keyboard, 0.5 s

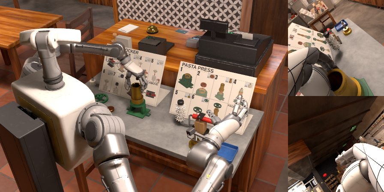R 242 727 982, 9 -2 100, 90 -43 -9, 104, tips 9 -10 133, 25 112 135, 7 113 135, -11 113 131. L -107 1005 1568, -2 100 1, -90 -2 44, 63, tips 12 -11 134, 26 -90 135, 7 -90 135, -11 -44 70. Base. Camera 1174, -4 56 83, 100 6 0

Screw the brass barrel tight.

L> d1 s1 q50 x1 thumb 0 -1 0 ring 0 0 1
